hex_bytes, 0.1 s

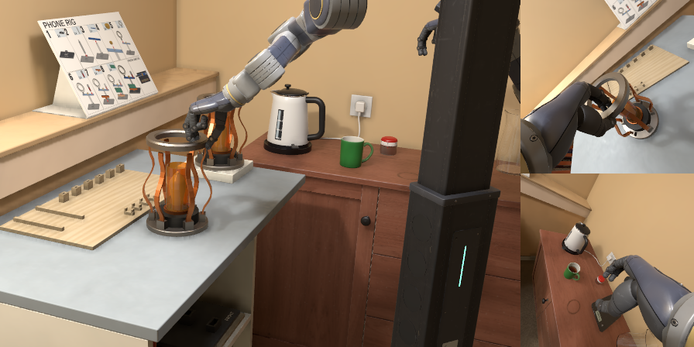R 520 255 1937, -9 98 18, -43 -20 88, 46, tips 15 16 124, 23 77 125, 6 77 125, -10 41 66, -21 39 59. L -117 413 1439, -17 98 3, 93 17 -32, 15, tips 16 -33 124, 23 -63 125, 7 -62 126, -10 -43 56, -22 -42 51. Base. Camera 637, 1 32 95, 100 -4 0

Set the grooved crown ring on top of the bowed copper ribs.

7FC7FF8018008008008458008008008008008008008008008008008008008008008168038127F87FB7F3FE9800800800800800800800800800800800800800800800800800800
